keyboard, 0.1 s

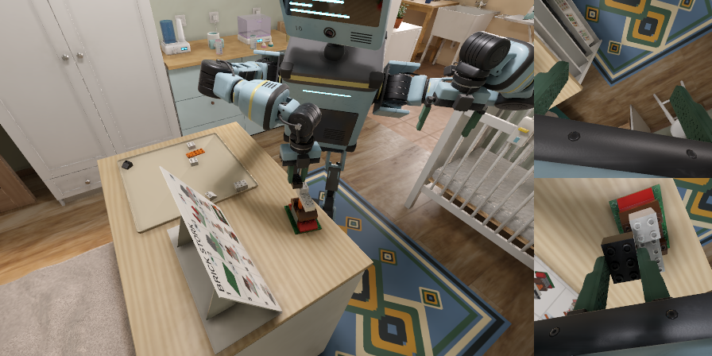R 102 564 624, -1 100 1, 99 1 17, 31. L 504 397 656, 0 100 0, 97 0 -25, 110. Base. Camera 1583, 1 67 74, 100 -2 0

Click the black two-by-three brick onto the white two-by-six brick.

R> d10 f4 s5 q1 x31
